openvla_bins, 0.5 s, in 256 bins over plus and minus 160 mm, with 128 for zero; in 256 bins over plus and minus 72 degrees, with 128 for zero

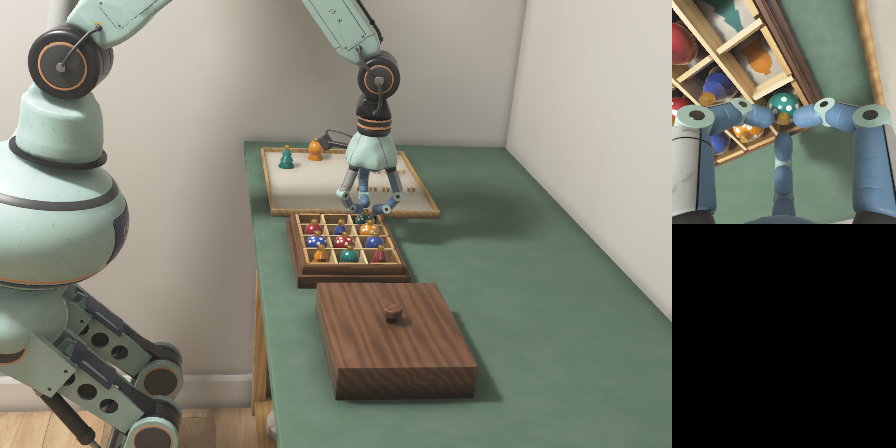R 55 -23 1646, -7 92 38, 79 -18 58, 21, tips 0 -19 132, 16 9 132, -16 9 132. Base. Camera 660, 7 -92 -38

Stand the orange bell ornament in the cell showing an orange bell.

116 87 175 128 128 128 38 128 129 128 128 128 128 128 128 128 128 128 128
